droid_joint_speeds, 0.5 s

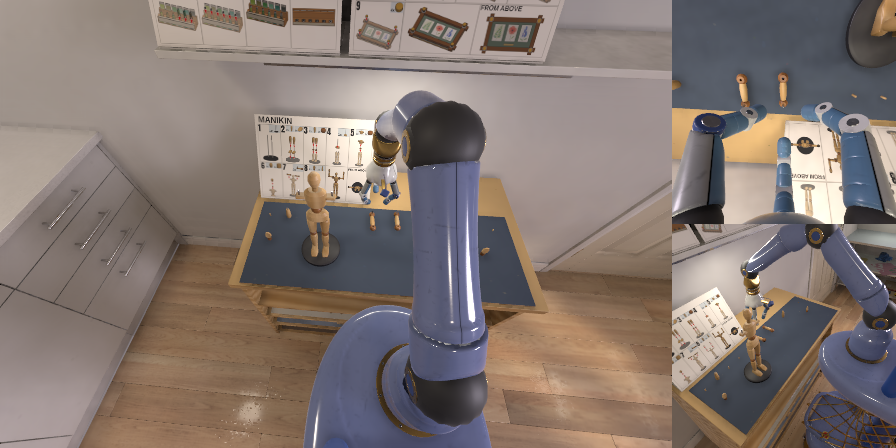R joints -13 38 -7 90 5 53 -59, 566 77 156, -1 0 -100, 44 90 -1, 46, tips 0 -31 146, 27 16 146, -27 16 146. Torso joints 577. Base. Camera 12 157 790, 57 5 -82, 9 -100 0

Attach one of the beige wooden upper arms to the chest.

[0.05, 0.39, 0.04, -0.24, 0.01, -0.15, -0.01, 0.67, 0.000, 0.000, 0.000, 0.000, 0.000, 0.000, 0.000, 0.000, 0.000, 0.000, 0.000, 0.000, 0.000]
